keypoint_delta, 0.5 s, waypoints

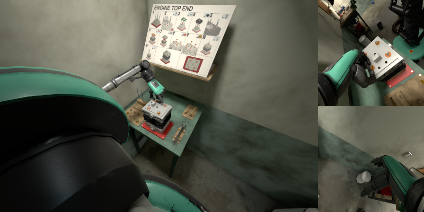R 576 148 -108, 0 100 0, 68 0 73, 96, tips 15 -12 123, 21 106 124, 4 106 125, -13 107 122, -28 104 102. L -21 459 493, 0 100 1, -75 -1 66, 10, tips 17 -29 107, 17 -65 108, 6 -43 74, -10 -39 64, -22 -39 59. Base. Head 43 45. Camera 641, -1 71 70, 100 1 0

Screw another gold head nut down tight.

R499500500 L496499501498500475503499523t500498500i500503500m500500500r500499502l500500500
